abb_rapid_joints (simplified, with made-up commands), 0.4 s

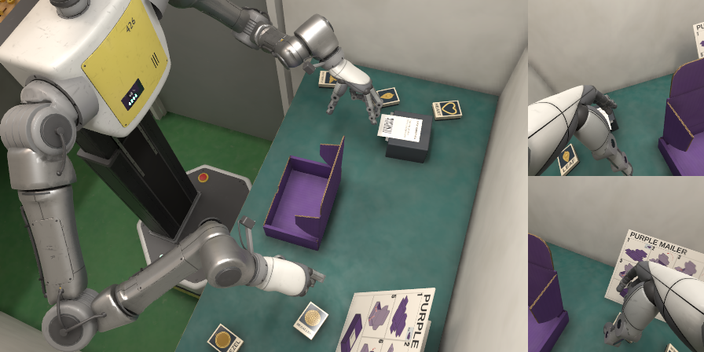R joints 19 50 -31 124 35 -67 60, 591 -233 192, 1 34 -94, 100 -1 1, 42, tips 12 11 130, 16 91 132, 7 47 80, -11 43 71. L joints 13 29 -20 128 21 -84 53, 570 205 192, 5 -34 -94, -99 -12 -2, 99, tips 9 9 134, 25 -110 136, 6 -104 136, -11 -43 71. Torso joints 837. Base. Camera 752 -485 1188, -29 39 -87, 91 39 -13
T_ROB_R: MoveAbsJ [19.2,50.0,-30.6,123.7,34.9,-66.9,60.4], v10, fine, tool0;
T_ROB_R: g_MoveTo 42.2;
T_ROB_R: Set_thumb [12.4,10.8,130.2];
T_ROB_R: Set_index [16.0,91.2,131.6];
T_ROB_R: Set_middle [6.6,47.3,80.4];
T_ROB_R: Set_ring [-10.7,43.3,71.2];
T_ROB_L: MoveAbsJ [12.9,29.3,-20.2,127.6,21.3,-84.1,52.9], v10, fine, tool0;
T_ROB_L: g_MoveTo 99.3;
T_ROB_L: Set_thumb [9.0,8.5,133.5];
T_ROB_L: Set_index [24.6,-109.8,135.7];
T_ROB_L: Set_middle [6.2,-104.1,135.8];
T_ROB_L: Set_ring [-10.8,-43.3,71.4];
Set_torso [837.2];
Set_base [0.0,0.0,0.0];

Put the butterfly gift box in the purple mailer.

T_ROB_R: MoveAbsJ [19.1,50.0,-30.5,123.8,34.8,-67.0,60.5], v10, fine, tool0;
T_ROB_R: g_MoveTo 42.5;
T_ROB_R: Set_thumb [11.9,10.2,130.1];
T_ROB_R: Set_index [16.0,91.1,131.5];
T_ROB_R: Set_middle [6.6,47.4,80.3];
T_ROB_R: Set_ring [-10.7,43.3,71.3];
T_ROB_L: MoveAbsJ [10.9,28.5,-19.9,128.8,17.5,-85.2,55.6], v30, fine, tool0;
T_ROB_L: g_MoveTo 101.7;
T_ROB_L: Set_thumb [8.8,7.4,133.2];
T_ROB_L: Set_index [25.6,-110.3,135.3];
T_ROB_L: Set_middle [6.7,-110.6,135.4];
T_ROB_L: Set_ring [-10.8,-43.0,71.7];
